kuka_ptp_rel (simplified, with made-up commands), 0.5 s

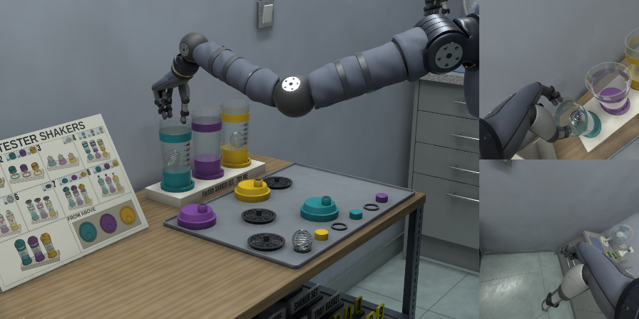R joints 100 19 -71 88 -116 98 -117, 589 -31 449, 0 0 -100, 100 0 0, 96, tips 15 -12 123, 21 106 124, 4 106 125, -13 107 122, -28 104 102. L joints 18 67 15 61 55 -69 -5, 465 753 227, 0 0 -100, -87 -50 0, 52, tips 15 -13 124, 24 -80 126, 7 -80 125, -10 -40 60, -22 -40 54. Torso joints 779. Base. Camera -1439 1007 738, 93 -21 -31, -22 -98 0

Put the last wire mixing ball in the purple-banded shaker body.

R: PTP_REL {A1 -0.02, A2 0.08, A3 0.02, A4 0.26, A5 0.00, A6 0.06, A7 0.15}
L: PTP_REL {A1 -7.26, A2 -0.71, A3 10.27, A4 6.41, A5 -0.15, A6 -4.90, A7 -1.29}
L: GRIP(51.9)
L: SET_ring({ring_x 0.1, ring_y 0.1, ring_z 2.8})
L: SET_little({little_x 0.4, little_y 0.2, little_z 4.2})
